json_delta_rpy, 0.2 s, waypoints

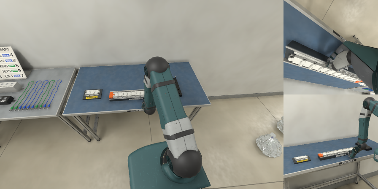R 580 22 901, 98 -14 -15, -11 29 -95, 0, tips 15 38 124, 16 58 126, 7 45 65. Base. Camera 14 159 1713, 60 -12 -79, -19 -98 0

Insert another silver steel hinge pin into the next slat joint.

{"arm": {"position": {"x": 5.9, "y": -1.1, "z": -0.1}, "rotation": {"roll": -0.1, "pitch": 0.0, "yaw": -0.1}, "thumb": {"thumb_x": 0.9, "thumb_y": 8.4, "thumb_z": -2.5}, "index": {"index_x": 1.0, "index_y": -7.6, "index_z": -2.3}, "middle": {"middle_x": 0.0, "middle_y": -0.1, "middle_z": -0.2}}}
